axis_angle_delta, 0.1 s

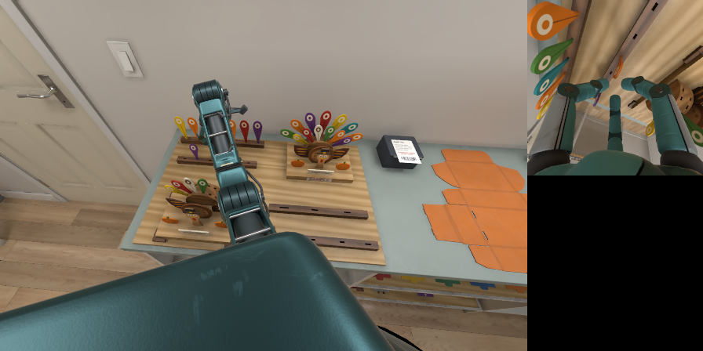R 44 625 137, -16 9 -98, -36 -93 -2, 22, tips 0 -19 152, 17 10 152, -17 10 152. Base. Head 73 54. Camera 51 71 657, 17 57 -80, 96 -29 0

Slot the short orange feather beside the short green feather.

position: 0.9 -0.1 -2.1; rotation: -0.04 -0.85 -0.52 1.1; gripper: 2.2; thumb: 0.0 0.0 0.0; index: 0.1 0.0 0.0; middle: -0.1 0.0 0.0
base: 0.0 0.0 0.0
